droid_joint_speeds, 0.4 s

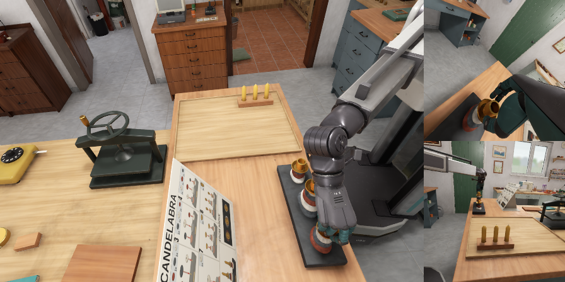R joints -50 85 213 33 -67 -67, 443 633 938, 2 -1 -100, -32 95 -1, 38, tips 15 21 122, 24 74 123, 7 75 122, -9 32 78, -18 32 70. Torso joints 697. Base. Camera 650 913 1532, 17 -67 -72, -98 -15 -9

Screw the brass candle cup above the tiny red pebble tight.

[0.00, 0.02, 0.167, 0.09, -0.93, -1.26, 0.59, 0.000, 0.000, 0.000, 0.000, 0.000, 0.000, 0.000, 0.000, 0.000, 0.000, 0.000, 0.000, 0.000, 0.000, 0.000, 0.000, 0.000, 0.000, 0.000]
